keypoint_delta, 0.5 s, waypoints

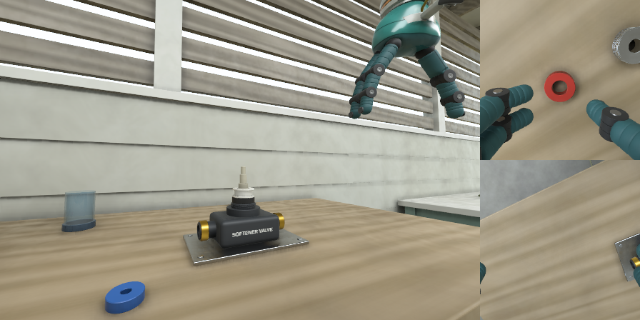R 253 -94 285, 0 100 0, -100 0 -4, 126, tips 0 -75 146, 12 74 147, -12 74 147. L -419 64 248, 0 100 -1, -96 0 27, 46, tips 0 32 145, 12 -31 146, -12 -31 147. Base. Camera 980, 0 -5 100, 100 0 0

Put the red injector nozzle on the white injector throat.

R500501500500499500500500500i500500500m500500500 L498530500504501500504499500t500500500i500500500m500500500 B500500500
